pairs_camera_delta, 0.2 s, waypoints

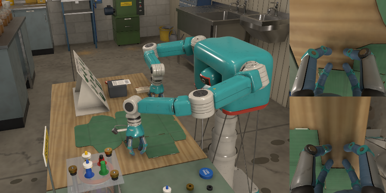R 68 30 1723, -2 83 55, 87 29 -41, 35, tips 0 -26 123, 26 0 123, 0 23 121, -23 0 121. L -37 239 1284, 6 96 27, -86 -9 51, 37, tips 0 25 122, 25 0 123, 0 -26 123, -25 0 122. Base. Camera 777, -3 -90 -43

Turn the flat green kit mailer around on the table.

R: position x=-4 y=+4 z=-3 rotation rx=+0.6 ry=-0.1 rz=-0.3 grip=+6 thumb thumb_x=+0 thumb_y=+0 thumb_z=+0 index index_x=+0 index_y=+0 index_z=+0 middle middle_x=+0 middle_y=+7 middle_z=+4 ring ring_x=-6 ring_y=+0 ring_z=+3 | L: position x=+4 y=+1 z=+7 rotation rx=-0.2 ry=+0.1 rz=-0.6 grip=+2 thumb thumb_x=+0 thumb_y=+3 thumb_z=+1 index index_x=+0 index_y=+0 index_z=+0 middle middle_x=+0 middle_y=+0 middle_z=+0 ring ring_x=-3 ring_y=+0 ring_z=+2 | base forward=+0 left=+0 turn_left=+0.0
